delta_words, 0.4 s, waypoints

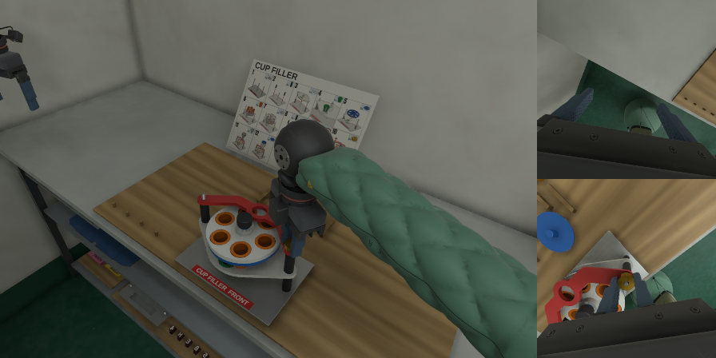R 63 484 420, 0 100 0, 42 0 -91, 25. L -624 409 800, 0 100 0, 94 0 -33, 110. Base. Camera 647, 3 62 78, 100 -4 0

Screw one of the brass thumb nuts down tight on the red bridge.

R away 1 cw 50 tipright 1 close 10 L right 0 B500500500
